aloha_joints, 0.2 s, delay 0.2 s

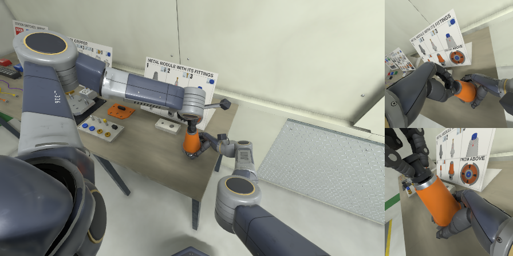R joints -45 61 104 34 -9 -64 -45, 520 207 64, -43 73 -53, 86 50 -1, 87, tips 16 -6 125, 22 100 124, 5 93 125, -12 91 122, -28 93 108. L joints 40 104 -110 104 60 -72 104, 521 206 210, 0 0 -100, -86 -50 0, 13, tips 16 -33 124, 24 -61 125, 7 -61 125, -10 -40 61, -21 -40 55. Torso joints 658. Base. Head 23 48. Camera 106 30 697, 62 26 -74, 39 -92 0
[0.693, 1.807, -1.922, 1.807, 1.051, -1.265, 1.808, 0.13, 0.016, -0.033, 0.124, 0.024, -0.061, 0.125, 0.007, -0.061, 0.125, -0.010, -0.040, 0.061, -0.021, -0.040, 0.055, -0.778, 1.067, 1.820, 0.596, -0.153, -1.118, -0.777, 0.91, 0.016, -0.006, 0.125, 0.022, 0.100, 0.124, 0.005, 0.093, 0.125, -0.012, 0.091, 0.122, -0.028, 0.093, 0.108, 0.658, 0.000, 0.000, 0.000, 0.396, 0.838]

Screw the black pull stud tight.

[0.963, 1.729, -1.852, 1.824, 1.130, -0.796, 0.928, 0.00, 0.016, -0.052, 0.118, 0.022, -0.052, 0.122, 0.006, -0.052, 0.122, -0.010, -0.041, 0.058, -0.021, -0.041, 0.052, -0.774, 1.061, 1.824, 0.582, -0.145, -1.106, -0.792, 0.75, 0.016, 0.035, 0.125, 0.020, 0.064, 0.124, 0.006, 0.086, 0.125, -0.013, 0.091, 0.122, -0.028, 0.093, 0.108, 0.658, 0.000, 0.000, 0.000, 0.396, 0.837]
